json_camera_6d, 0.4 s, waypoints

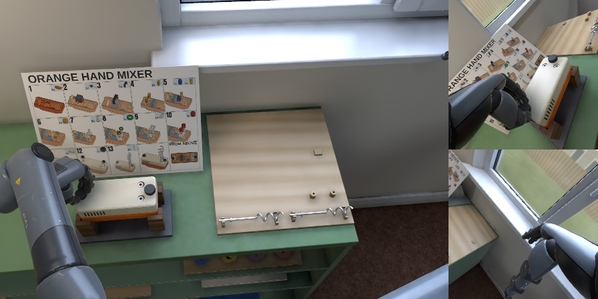R 499 -156 836, -4 54 84, -40 -78 48, 96, tips 17 -13 122, 29 106 123, 6 107 125, -18 107 121. L -327 98 936, -3 54 84, -43 75 -50, 16, tips 17 -30 123, 25 -63 124, 6 -63 124, -13 -42 57. Camera 1011, 4 -53 -84
{"right": {"position": [0.499, -0.156, 0.836], "rotation": [-0.915, 0.321, -0.244, -0.402, -0.781, 0.478], "gripper": 0.096, "thumb": [0.017, -0.013, 0.122], "index": [0.029, 0.106, 0.123], "middle": [0.006, 0.107, 0.125], "ring": [-0.018, 0.107, 0.121]}, "left": {"position": [-0.327, 0.098, 0.936], "rotation": [0.903, 0.377, -0.206, -0.429, 0.755, -0.497], "gripper": 0.016, "thumb": [0.017, -0.030, 0.123], "index": [0.025, -0.063, 0.124], "middle": [0.006, -0.063, 0.124], "ring": [-0.013, -0.042, 0.057]}}

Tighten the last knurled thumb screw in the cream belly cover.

{"right": {"position": [0.500, -0.156, 0.837], "rotation": [-0.913, 0.326, -0.245, -0.406, -0.779, 0.477], "gripper": 0.096, "thumb": [0.017, -0.013, 0.122], "index": [0.029, 0.106, 0.124], "middle": [0.006, 0.107, 0.125], "ring": [-0.018, 0.107, 0.121]}, "left": {"position": [-0.327, 0.098, 0.935], "rotation": [0.576, 0.699, -0.423, -0.816, 0.467, -0.339], "gripper": 0.001, "thumb": [0.018, -0.047, 0.117], "index": [0.024, -0.053, 0.121], "middle": [0.006, -0.055, 0.120], "ring": [-0.013, -0.041, 0.057]}}
